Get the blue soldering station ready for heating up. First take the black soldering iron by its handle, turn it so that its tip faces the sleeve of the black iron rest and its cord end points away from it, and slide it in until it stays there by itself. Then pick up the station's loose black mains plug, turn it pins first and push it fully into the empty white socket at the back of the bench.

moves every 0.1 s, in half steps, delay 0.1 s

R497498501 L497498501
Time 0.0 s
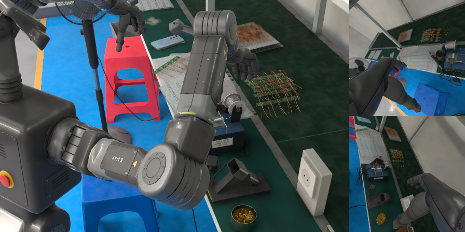C537 R528649476500600500552500585096t515488623i521606624m504606625r487607622l472604602e495639391 L464652549500600500448500415096t515512623i521394624m504394625r487393622l472396602e384624565

R499502502 L499504502
R498512503e513526506 L499514502e505516503
R500526504e521550511 L500530504e509532508
R500542507497500501500e525570516 L501544506497500501500e513548513
R501552506e523578517 L501554506e514554516
R501562506e524586515 L500564504e514560519
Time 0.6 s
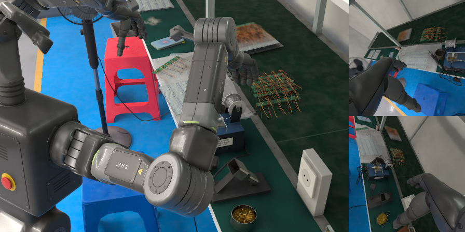C537 R528655477500600499553501585096t515488623i521606624m504606625r487607622l472604602e499650394 L465659549500600499448499415096t515512623i521394624m504394625r487393622l472396602e385632568

R500558504e518582513 L498558503e514558519
R499554502e515576514 L499554502e515558517
R497548501e512570515 L497548501e518556516
R497544501e512566515 L497546501499500502500e518554513
R497542501499500502500e510562514 L497544501e518552513
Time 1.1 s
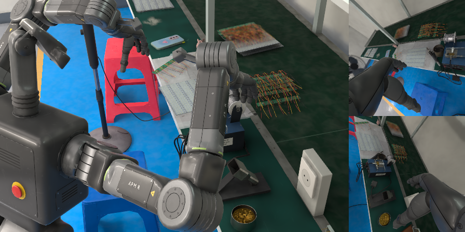C537 R529669478500600499553501585096t515488623i521606624m504606625r487607622l472604602e503668397 L465673550500600499448499415096t515512623i521394624m504394625r487393622l472396602e388646573

R497542501e509560515 L498542499e518550513
R497544501e509564515 L497544501e518552513
R497546501e509568515 L497546501e518554513
R497546498e511572516 L497548501e519558514
R497544498e511570516 L497546498e519556514
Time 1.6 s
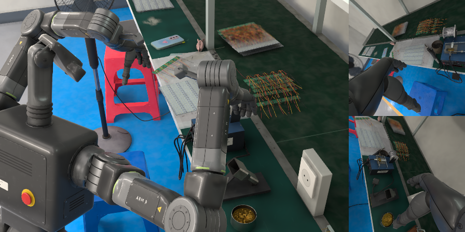C537 R529680478499600499553502585096t515488623i521606624m504606625r487607622l472604602e505683400 L465684550499600498448498415096t515512623i521394624m504394625r487393622l472396602e392659576

R497540498e509566515 L495540497e519552512
R495538497e508564517 L496538495501500498500e520552510
R494536494501500498500e507564519 L494536494e521552508
R494528494e506560520 L494528494e521550504
R494514494501500498500e507542516 L494514494503500499500e514532500
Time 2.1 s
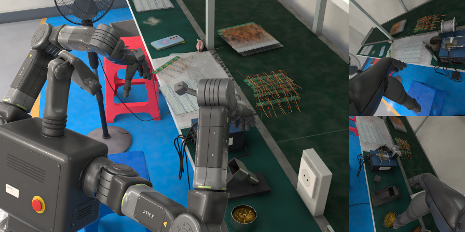C537 R529690477499600499553501585096t515488623i521606624m504606625r487607622l472604602e507699404 L465694550500600499448499415096t515512623i521394624m504394625r487393622l472396602e396671579

R493502493 L494500494
L493492493
R495498497500500500500
L497502501
hold
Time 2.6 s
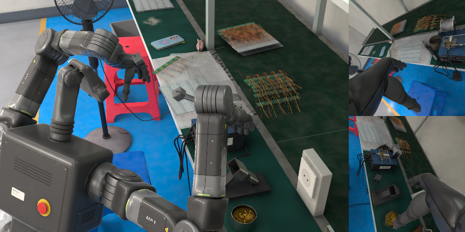C537 R528691476500600500553500585096t515488623i521606624m504606625r487607622l472604602e507701405 L464694548500600500448500415096t515512623i521394624m504394625r487393622l472396602e396672578

hold
R497498505500498500500 L497500501
R495496508501494498500t500501500i500499500m500499500r500499500l500499500e497492501
R494498525499486497500t500504501i500498501r500498500l500499501e501488506
R493498538499480497500i500498501l500501500
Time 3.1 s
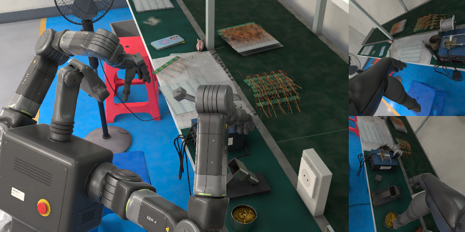C537 R528691477500600500551500586096t515489623i521605624m504606625r487606622l472603603e506700405 L464695549500600500448500415096t515512623i521394624m504394625r487393622l472396602e396672579

R491500556498472496500i500497501m500496500r500497500l500498502
R491500567499466497500t500503501m500499500r500499500l500499500
R488500575498460496500i500497500m500495500r500496500l500497502
R487498577499460497500t500508502i500501500m500499500r500495500l500497502
R487498577500460496500t500499500i500505499r500499500l500499501
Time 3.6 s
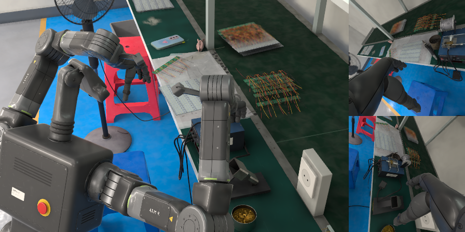C537 R525692492503600498527501596091t515494625i521597627m504602625r488601622l472602604e511693413 L464695549500600500448500415096t515512623i521394624m504394625r487393622l472396602e397672579

R487498577500460496500t500502499i500501498m500495500r500496500l500499500
R487500577500458496500i500494499m500495500r500495500l500496502
R488500580499458494500i500496500m500495500l500497502
R488504580500458496500t500504500i500495500m500495500r500495500l501495503
R488510582500458496500t500506500i500495500m500495500r500496500l501497501
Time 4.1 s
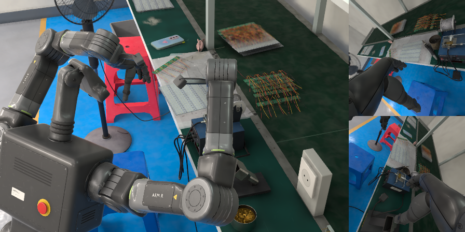C537 R522692510507600499493502600084t515497624i521596625m504596625r488595622l472597606e513682423 L464695549500600500448500415096t515512623i521394624m504394625r487393622l472396602e397672579

R487518584500460496500t500506500i500496500m500495500r500495500l500496502
R487526589499460494500m500499500r500496500l500497501
R486532590499460494500t501520500i500490501m500494500r500495500l500495502
R486538593500458496500t500503500i500497500m500497500r500497500l500495501
R485540595500458496500t500503500i500497500m500495500r500495500l500495501
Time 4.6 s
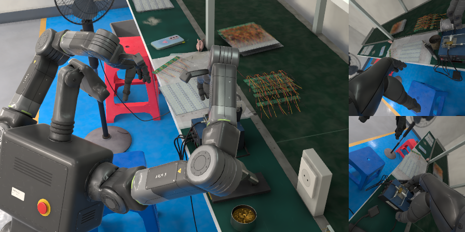C537 R519698531511599500461504592060t516512625i521586626m504589625r488588622l472590609e517675440 L464695549500600500448500415096t515512623i521394624m504394625r487393622l472396602e397672579

R485542595499458497500t499498500i500498499m500495500r500496500l500496500
R485540595498460496500t500503500m500495500r500495500l500496500e531500600
R485542595499460494500i500496500m500495500r500496500l500496500e542520607
R487542591500460496500t500503500i500495500m500495500r500495500l500496500e543536608
R488544590500462496500t500504500i500495500m500495500r500495500l500496500e534538607
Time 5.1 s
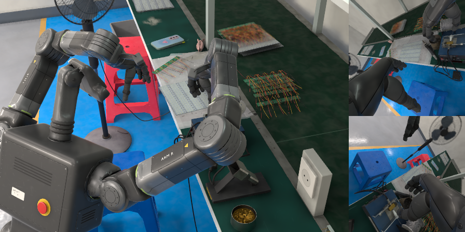C537 R515708553514599503433507574054t515513625i521582625m504582625r488581622l472582609e523675464 L464695549500600500448500415096t515512623i521394624m504394625r487393622l472396602e396672578

R489546581499468497500i500495500m500495500r500495500l500496500e526542597
R488548571499476497500t500504500i500495500m500495500r500496500l500496500e519538586
R489546555501484498500t500504500i500495500m500495500r500497500l500496500e513532562
R492542540501490498500t500505500i500497500m500498500r500497500
R494532525t501520495i500490498m500494498
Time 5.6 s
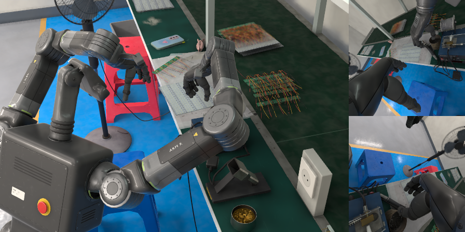C537 R513719570515599506419509558040t515519625i521574625m504574625r488574622l472576609e527683481 L464695549500600500448500415096t515512623i521394624m504394625r487393622l472396602e397672578

R496522514t500502500i500499500m500499500
R497510508e506514509
R497504501
hold
hold
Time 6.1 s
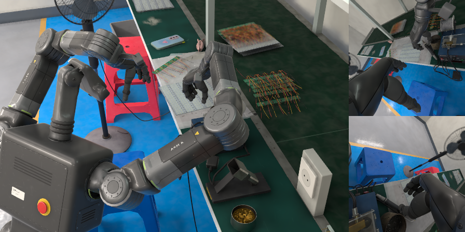C537 R512723573515599506418509557035t515522625i521572625m504572625r488573622l472575609e527685483 L464695549500600500448500415096t515512623i521394624m504394625r487393622l472396602e397672578

hold
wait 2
R496494500
hold
R496494500
hold
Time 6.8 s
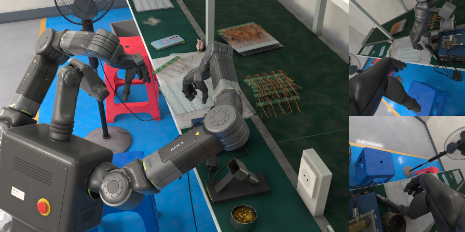C537 R512723573515599506418509557036t515522625i521572625m504573625r488573622l472575609e527685483 L464695549500600500448500415096t515512623i521394624m504394625r487393622l472396602e397672578

hold
R497500498
R497508498
R499520497
R501540498
R502556497
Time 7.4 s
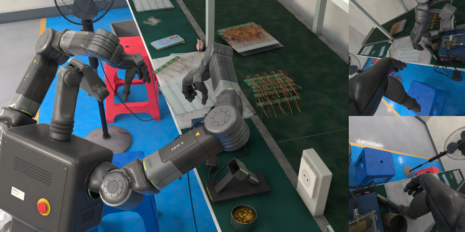C537 R512726573515599506418509557036t515522625i521572625m504573625r488573622l472575609e528686482 L464695549500600500448500415096t515512623i521394624m504394625r487393622l472396602e397672578

R504564498
R506564499
R506558502
R506554502
R503542502
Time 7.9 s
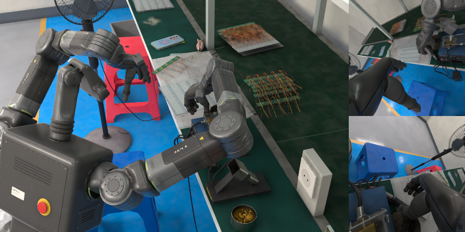C537 R514740573515599506418509557036t515522625i521572625m504573625r488573622l472575609e531692482 L464695549500600500448500415096t515512623i521394624m504394625r487393622l472396602e397672578

R502534501m500499500l500499500
R499522502
R498514503t500501500
R490506508501500503500i500499500
R485500512498500506500i501500500r500499500l500499500
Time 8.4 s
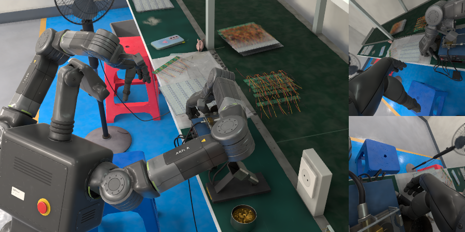C537 R514747574515599506418509557035t515522625i521572625m504572625r488573622l472574609e532694483 L464695549500600500448500415096t515512623i521394624m504394625r487393622l472396602e397672578

R480498516497502512500i500499500
R479496518496502514500t500501500i500501500r500498500l500498500
R478498519494500517500i500499500m500499500r500499500l500499500
R478498519495500516500e502524534
R483498515496500514500e502526527
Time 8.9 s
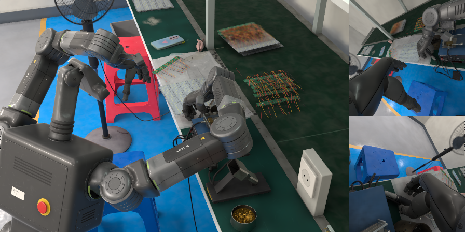C537 R510747577505600503418502557034t515522625i521572625m504571625r488571622l472573609e531696489 L464695549500600500448500415096t515512623i521394624m504394625r487393622l472396602e397672578

R487498509496500510500t500501499i500499500e502522515
Re501512510
hold
R497498501t500501500
hold
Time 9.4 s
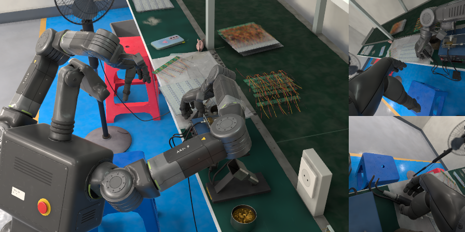C537 R508748579499600500418499557032t515523624i521570625m504571625r488571622l472573609e531699490 L464695549500600500448500415096t515512623i521394624m504394625r487393622l472396602e397672578

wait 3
R498500499t500500501
hold
R498502499
Rt500501500i500498500m500497500r500497500l500497500
R496500500i500495500m500495500r500495500l500495500
Rm500495500r500495500l500495500
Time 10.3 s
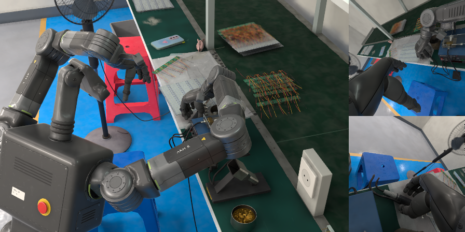C537 R508748579499600500418499557031t515523625i521569625m504569625r488569622l472571609e531699491 L464695549500600500448500415096t515512623i521394624m504394625r487393622l472396602e397672578

Ri500495500m500495500r500495500l501495500
Ri500495500m500495500r500495500l501494500
Ri500495500m500495500r500495500l500494500
Ri500495500m500495500r500495500l500495500
R498498499i500495500m500495500r499500500l500495500
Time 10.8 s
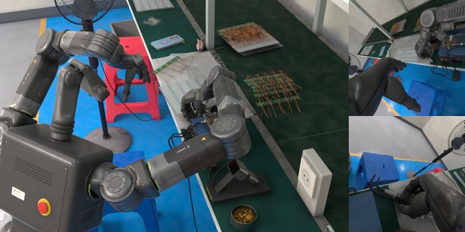C537 R508748579499600500418499557023t515523625i521561625m504561625r488562622l472562609e531699491 L464695549500600500448500415096t515512623i521394624m504394625r487393622l472396602e397672578

R498500499i500495500m500500499r500501500l500494500
R498502499i500495500m500501499l500494500
Rt500509498i500498499m500497499r500499500
R498502499t501519496i499493497m500494499r500498499
Rt502527492i499488495m500492498r500496499
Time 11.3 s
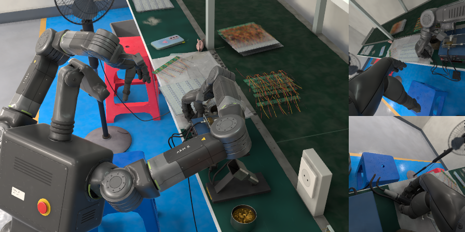C537 R508749579499600500418499557020t515523625i521558626m504559625r487561622l472555610e531699491 L464695549500600500448500415096t515512623i521394624m504394625r487393622l472396602e397672578

Rt503529491i499486494m500492497
Rt503529491i499485494m500491496l501497499
Rr500497499
R498500499500502500500m501491496
Rl501499500
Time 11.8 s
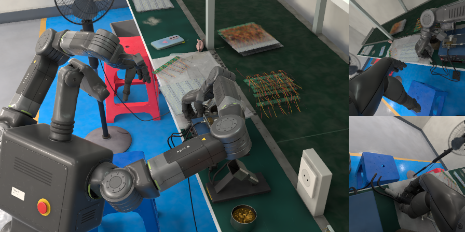C537 R508749579499600500418499557018t515525625i521557625m503559625r487560621l472553609e532699490 L464695549500600500448500415096t515512623i521394624m504394625r487393622l472396602e397672578

hold
hold
R498494499
R498488499
R496476500
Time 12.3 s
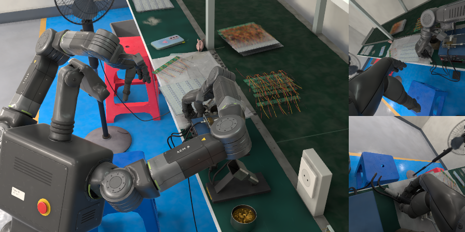C537 R508748579499600500418499557018t516525625i521558626m504559625r487560621l473552609e532699490 L464695549500600500448500415096t515512623i521394624m504394625r487393622l472396602e397672578

R496460500
R493446496
R490434489
R482428479t501528491m500490496
R476426471
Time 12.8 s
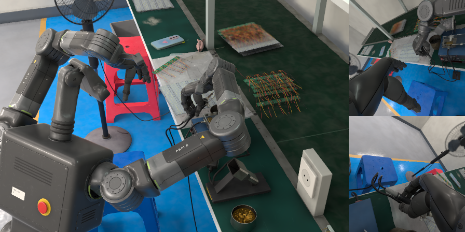C537 R507737577499600500418499557018t516525625i521558626m504559625r487559621l473552609e530694489 L464695549500600500448500415096t515512623i521394624m504394625r487393622l472396602e397672578

R470432465
R470440465
R477456473
R484470480
hold
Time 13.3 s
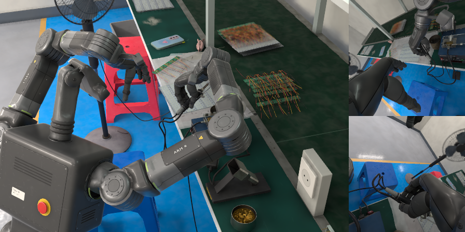C537 R502725570499600501418499558018t516525625i521558626m503558626r487559621l473552609e530689483 L464695549500600500448500415096t515512623i521394624m504394625r487393622l472396602e397672578

hold
Rt500528490m501490495
Rt502514495i500491497m500497500r500499500
Rt500491504i501505503m500505504r500501501
Rt500495504i500501502m500501503r500497501
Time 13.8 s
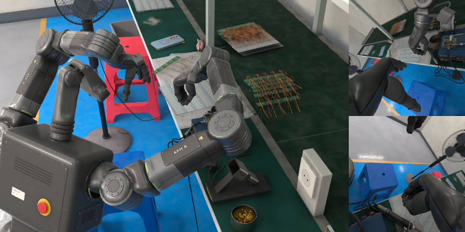C537 R501724570499600500418499557000t515541622i522551624m504551624r487558621l473552609e530689482 L464695549500600500448500415096t515512623i521394624m504394625r487393622l472396602e397672578

Rt500498503i499499501m500500502r500496501
Rt500504501r500495500
Rt501505500r500495500
Rt501507498i500496499m500498499
Rt502516494i499491497m500496498
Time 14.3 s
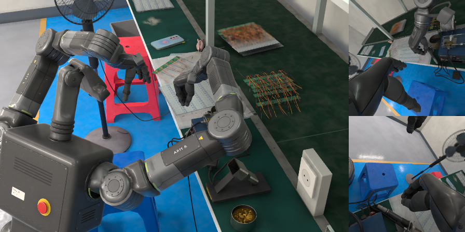C537 R501724570499600500418499557000t515541625i521551626m504550625r487551622l473552609e530689482 L464695549500600500448500415096t515512623i521394624m504394625r487393622l472396602e397672578

Rt502519492i499489495m501495497
Rt501510496i500493497m500498499
Rt501502499i500497499m501500500
Rt501501499i500498499m499500500
Rm500499500
hold
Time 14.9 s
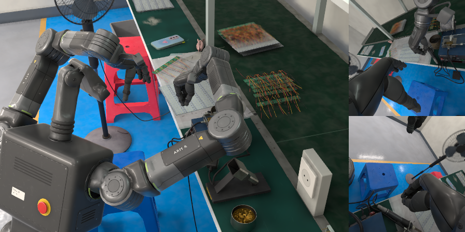C537 R501724570499600500418499557000t514542623i521551626m504549625r487551622l473552609e530689482 L464695549500600500448500415096t515512623i521394624m504394625r487393622l472396602e397672578

Rt501502500m501500500r500501500l499501500
R501498498500502496500t500497500i500503500m500505500r500505500l499505500
R505502496503502492500t500497500i500504500
R510504492505504484500t500490500i500511500m500512500r500510500l500511500
R515508491507504481500t500495501i500505500m500505500r500504500l500504500
R515512491506506480500t500493501i500507500m500508500r500508500l500507500
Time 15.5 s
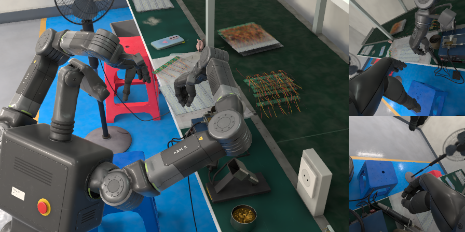C537 R503725569505600503419503559008t515535624i521558625m504558625r487559622l472561609e530688480 L464695549500600500448500415096t515512623i521394624m504394625r487393622l472396602e397672578

R516522493503504483500m500504500r500504500
R512532496503504488500t501492500i500509500m500509500r500509500l500509500
R510540499t501490500i500510500m500510500r500510500l501510500
R507546500
R506546502t500495500
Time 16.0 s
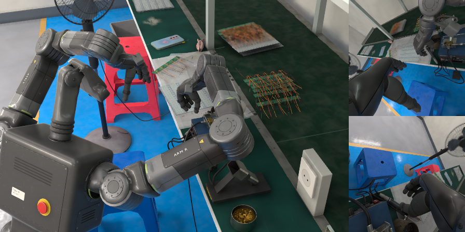C537 R507732568515599505422509561030t515525624i521570625m504570625r487570622l472572609e531690477 L464695549500600500448500415096t515512623i521394624m504394625r487393622l472396602e397672578

R503546502
R503544502
R504542500
R504536500
R502528501
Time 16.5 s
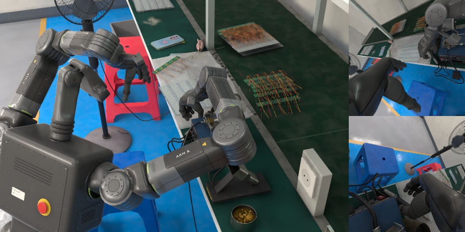C537 R509743569515599505422509561035t515522624i521572625m504572625r487573622l473574609e533694477 L464695549500600500448500415096t515512623i521394624m504394625r487393622l472396602e397672578

R500520504t500501500m500499500r500499500
R496512507498500506500
R492504509497500512500t500502500m500501500l500499500
R491500511495500518500t500507499i499497500m500499500r500499500
R491498511496500521500t500501500i499500500m500501500
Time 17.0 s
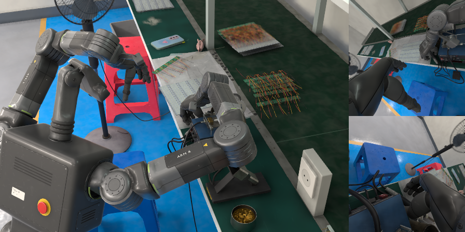C537 R509748570510599504421506561034t515523624i521572625m504572625r487572622l473574609e533696480 L464695549500600500448500415096t515512623i521394624m504394625r487393622l472396602e397672578

R491498511495500518500t500507499i500497500m500498500r500495500l500495500
R493498507497500512500t500498500i501500500r500499500l500499500
R495498504498500506500r500501500
Ri500501500l500502500
Rt500498500
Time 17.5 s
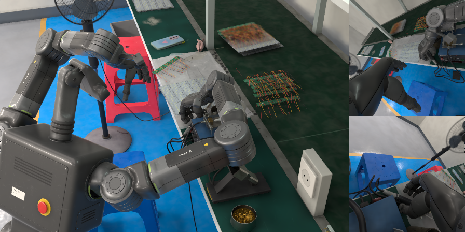C537 R507748572499600501421499561032t515524624i522570625m504570625r487570622l473572609e533698482 L464695549500600500448500415096t515512623i521394624m504394625r487393622l472396602e397672578

hold
Rt500500501
Rt500501500
R498500499
hold
R497502498t500501500i500499500r500498500l500499500
Rt500505500i500495500m500496500r500494500l500495500
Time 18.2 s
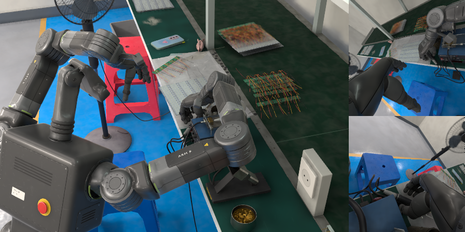C537 R507748572499600501421499561032t515523624i521570625m504570625r487571622l473572609e533698482 L464695549500600500448500415096t515512623i521394624m504394625r487393622l472396602e397672578

R497500501t501500500
R497498501t500499500i500495500m500496500r500494500l500495500
Ri500495500m500496500r500494500l500495500
Ri500495500m500496500r500494500l500495500
Ri500495500m500496500r500499500l500495500
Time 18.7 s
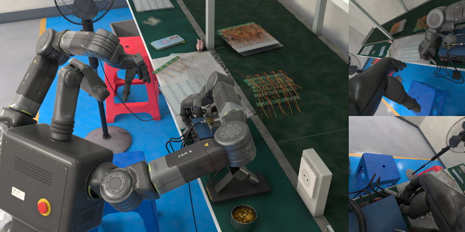C537 R507748572499600501421499561025t515523624i521562625m504564625r487562622l472564609e533699482 L464695549500600500448500415096t515512623i521394624m504394625r487393622l472396602e397672578

R498498499i500495500m500496500l500495500
R498500499i500495500m500496500l500494500
Ri500494500m500496500l500494500
R498502499t500503500i500498499m500501500r500499499
Rt501514497i499495497m500499499r500498499
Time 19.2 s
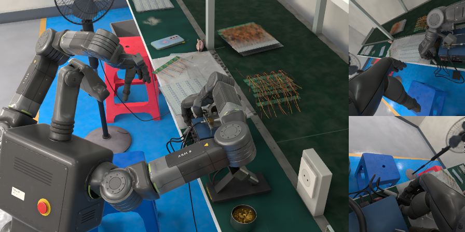C537 R507749572499600501421499561021t515522625i521557626m504559625r487562622l472556609e533699482 L464695549500600500448500415096t515512623i521394624m504394625r487393622l472396602e397672578

R498502499t502524494i499491496m500497498r501497499
Rt503528491i499487495m500494497
Ri499486495
Ri499485494m500493497r500497499l501499499
Rt502525492i499484494
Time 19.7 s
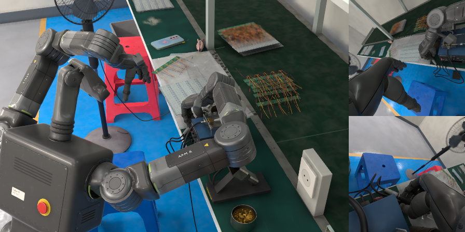C537 R507749572499600501421499561018t515526624i521558626m504560625r488561621l472555609e534699482 L464695549500600500448500415096t515512623i521394624m504394625r487393622l472396602e397672578

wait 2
R497496501
R497492501
R497484501
R497478501
R497478498t502522493i500486495m501494499l500501500
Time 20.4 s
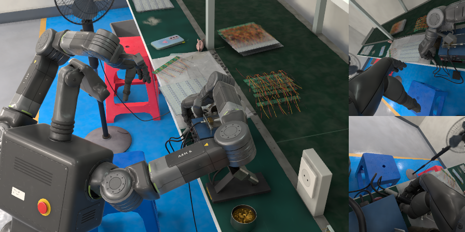C537 R507747572499600501421499561004t515536622i520553624m504556623r488559621l473554608e533698482 L464695549500600500448500415096t515512623i521394624m504394625r487393622l472396602e397672578

R498486499t501507498i500494498m500498500
Rt502507499i499492498m500498501
Rt500492504i500502501m500503502r500500501l500500501
Rt500497503i500500501m500499502r500498501l500498501
Rt500499503m500498502r500497501
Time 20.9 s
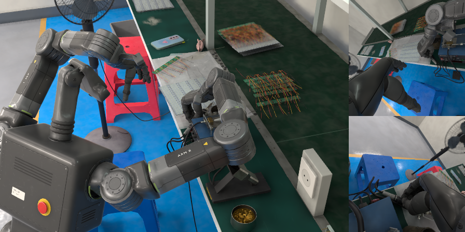C537 R507745572499600501421499561000t515538623i521551625m504554624r488558621l473555609e533697482 L464695549500600500448500415096t515512623i521394624m504394625r487393622l472396602e397672578

Rt500503501r500496500l500498500
R498496499500498500500t500496500i500509500m500507500r500504500l500508500
R498494499500490500500t500490500i500515500m500514500r500510500l500513500
R497492501500484500500t500485500i500518500m500518500r500513500l500516500
R497494501t500487500i500514500m500514500r500512500l500510500
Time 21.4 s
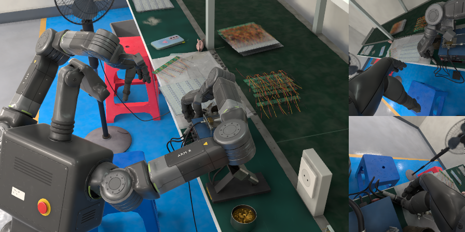C537 R507744572499600501419498558014t515532624i521561625m504561625r488562622l473563610e533697483 L464695549500600500448500415096t515512623i521394624m504394625r487393622l472396602e397672578

R497496501500494500500r500508500l500509500
R498502499500496500500
R498506499500494500500
R499514497498492499500
R498516499500492500500
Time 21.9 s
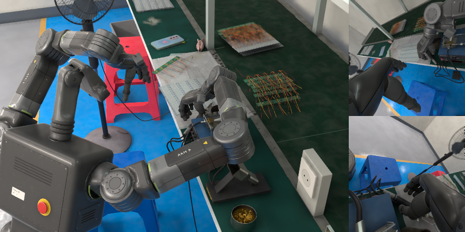C537 R507745572499600501415498553035t515522624i521572625m504572625r488572622l472574610e533698485 L464695549500600500448500415096t515512623i521394624m504394625r487393622l472396602e397672578

R496516500
R494510501
R491504504500498500500t500501500i500499500m500499500
R490500505502496501500i501500500m500499500r500499500l500499500
R486498508t501508499i500497500m500498500r500495500l500495500
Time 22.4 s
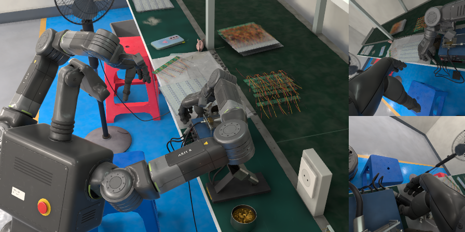C537 R506748572498600501413498550035t515521624i521572625m504572625r488572622l472574610e533700486 L464695549500600500448500415096t515512623i521394624m504394625r487393622l472396602e397672578

R487498506501496503500t501515497i500494499m500497499
R488500504t502521495i499490498m500495499
R491498504502498501500t499495501i500501500m500500501r500502500l500503500
Rt499488503i500503501m500502501
Rt499486502i500504501
